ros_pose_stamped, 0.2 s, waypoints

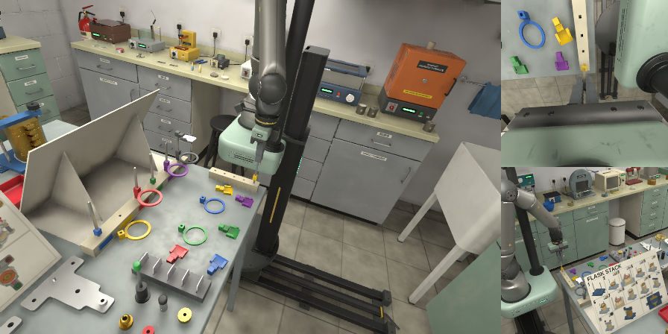R -56 305 136, -1 1 -100, 0 -100 -1, 4. Base. Camera -189 986 591, 18 -79 -58, -94 -32 14
pose: {position: {x: -0.0564, y: 0.3047, z: 0.1364}, orientation: {x: -1.000, y: -0.001, z: 0.003, w: 0.003}}
gripper: {position: 0.0042}
base: {forward: 0.0000, left: 0.0000, turn_left: 0.000}

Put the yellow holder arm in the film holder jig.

pose: {position: {x: -0.0394, y: 0.3352, z: 0.1878}, orientation: {x: -1.000, y: -0.001, z: -0.001, w: 0.001}}
gripper: {position: 0.0002}
base: {forward: -0.0006, left: 0.0000, turn_left: 0.000}
